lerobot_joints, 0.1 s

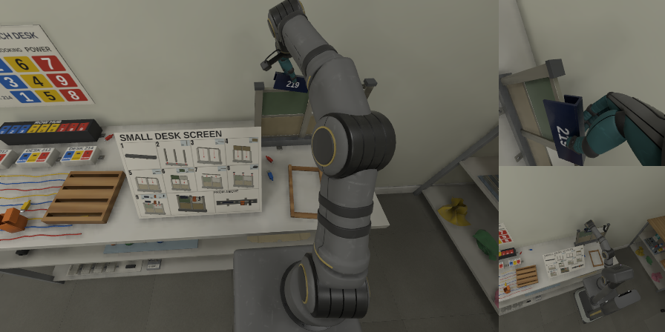R joints 4 27 16 61 -31 63 -5, 605 -13 333, -5 -47 -88, 98 16 -14, 15, tips 12 23 105, 17 50 106, 4 51 106. Torso joints 581. Base. Camera 13 154 694, 59 -4 -81, -6 -100 0
{"j1.pos": 4.2, "j2.pos": 27.1, "j3.pos": 15.9, "j4.pos": 60.9, "j5.pos": -31.3, "j6.pos": 62.8, "j7.pos": -5.1, "grip.pos": 18, "thumb_x.pos": 12.4, "thumb_y.pos": 23.4, "thumb_z.pos": 104.6, "index_x.pos": 16.8, "index_y.pos": 49.8, "index_z.pos": 105.9, "middle_x.pos": 3.5, "middle_y.pos": 51.3, "middle_z.pos": 105.7, "t1.pos": 580.8, "forward.pos": 0.0, "left.pos": 0.0, "turn_left.pos": 0.0}

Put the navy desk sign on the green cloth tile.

{"j1.pos": -5.6, "j2.pos": 32.4, "j3.pos": 9.0, "j4.pos": 58.8, "j5.pos": -46.4, "j6.pos": 61.6, "j7.pos": 8.5, "grip.pos": 0, "thumb_x.pos": 14.3, "thumb_y.pos": 38.2, "thumb_z.pos": 100.6, "index_x.pos": 17.4, "index_y.pos": 38.7, "index_z.pos": 101.7, "middle_x.pos": 3.6, "middle_y.pos": 48.8, "middle_z.pos": 104.9, "t1.pos": 580.8, "forward.pos": -0.1, "left.pos": 0.2, "turn_left.pos": 0.0}
